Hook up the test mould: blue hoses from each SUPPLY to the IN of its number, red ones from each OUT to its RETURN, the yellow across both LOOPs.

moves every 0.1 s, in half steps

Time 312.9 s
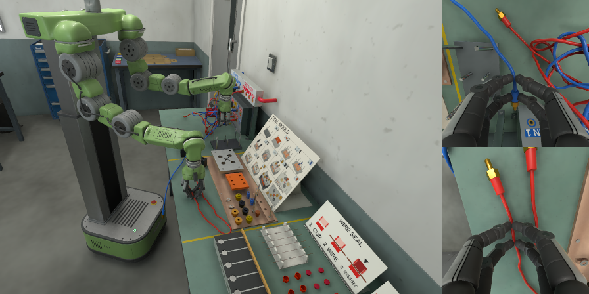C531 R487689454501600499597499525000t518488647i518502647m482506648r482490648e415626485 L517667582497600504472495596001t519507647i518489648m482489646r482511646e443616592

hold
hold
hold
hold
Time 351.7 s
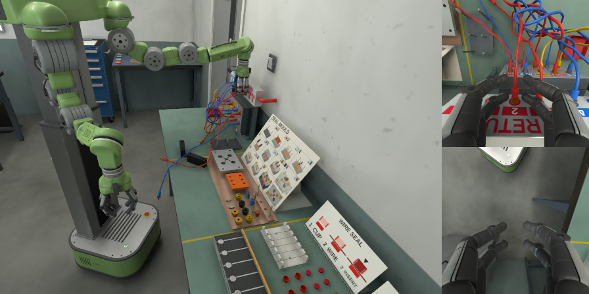C531 R431662402500600500593500536027t518479647i518521646m482522646r482479646e380611458 L540625606500600500472500596023t519520646i518481647m482481647r482520646e465573588

L466474468500526504500
L461486455500538502500
L457496447500544502500
L456500443500548504500
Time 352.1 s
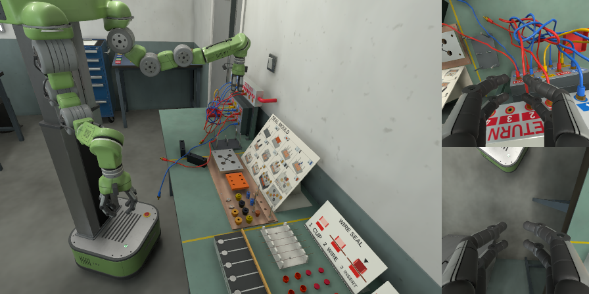C531 R431662402500600500593500536027t518479647i518521646m482522646r482479646e380611458 L532621597498600501499499600023t519520646i518481647m482481647r482520646e459576583

L455504445500550504500
L457510455498548504500
L458514465500548504500
L458518471500548502500e465520482
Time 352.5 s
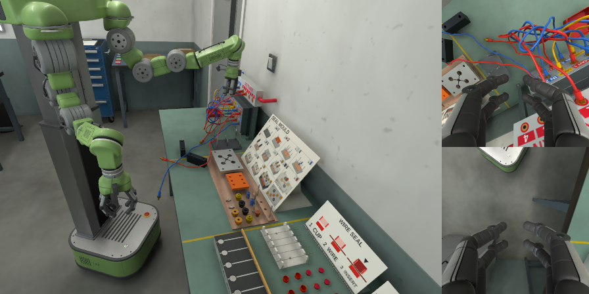C531 R431662401500600500593500536027t518479647i518521646m482522646r482479646e380611458 L523623587497600502535499594023t519520646i518481647m482481647r482520646e451582578

L457522475500548502500e463518484
L455524479500550502500e463522486
L455528479500550502500e461526487
L455528477500548502500e461526487
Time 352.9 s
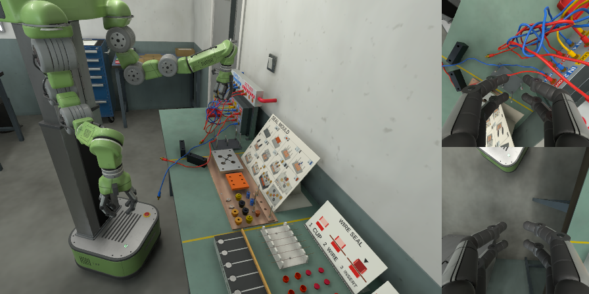C531 R431662401500600500593500536027t518479647i518521646m482522646r482479646e380610458 L513628581497600503568500574023t519520646i518481647m482481647r482520646e441587574

L455526479502548502500e459528487
L455526479502548502500
L457528479500548502500
L461530483500548502500
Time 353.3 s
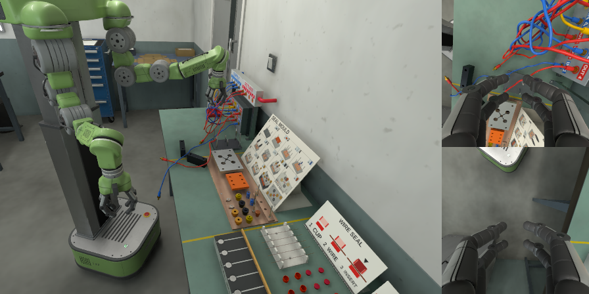C531 R431662401500600500593500536027t518479647i518521646m482522646r482479646e380610458 L505634577498600505587499548023t519520646i518481647m482481647r482520646e432595572

L463534486500548502500
L465542486500548502500
L467548486502548504500e466536494
L467550488502548504500e464528494
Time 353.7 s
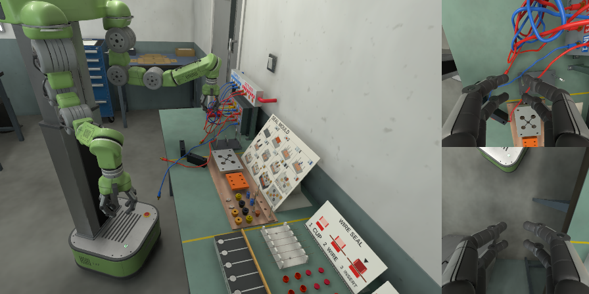C531 R431662401500600500593500536027t518479647i518521646m482522646r482479646e380610458 L497644573499600507600501509023t519520646i518481647m482481647r482520646e424604570

L471550490502548504500
L472552492502548504500
L476554492502546502500
L482564495500536502500
